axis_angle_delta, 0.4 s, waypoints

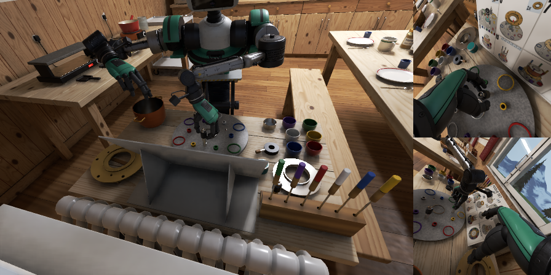R 545 -250 944, 14 21 -97, 55 79 25, 96, tips 15 -12 123, 23 106 124, 6 106 125, -10 40 67, -21 39 60. L 577 -25 789, -7 -24 -97, -32 -91 25, 30, tips 15 -24 124, 24 -70 125, 6 -69 125, -10 -40 66, -22 -39 59. Base. Camera 1123 77 1261, -73 -12 -67, -10 99 -7

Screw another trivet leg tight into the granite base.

right position: 0.0 0.0 0.1; rotation: 0.27 -0.94 -0.18 0.3; thumb: 0.0 0.0 0.0; index: 0.0 0.0 0.0; middle: 0.0 0.0 0.0; ring: 0.0 -0.1 0.0; little: 0.0 0.0 0.0
left position: 0.0 0.0 -0.1; rotation: -0.24 0.07 0.97 14.5; gripper: 2.1; thumb: 0.0 -0.4 0.0; index: 0.0 0.5 0.0; middle: 0.0 0.5 0.0; ring: 0.0 0.0 0.0; little: 0.0 0.0 -0.1
base: 0.0 0.0 0.0
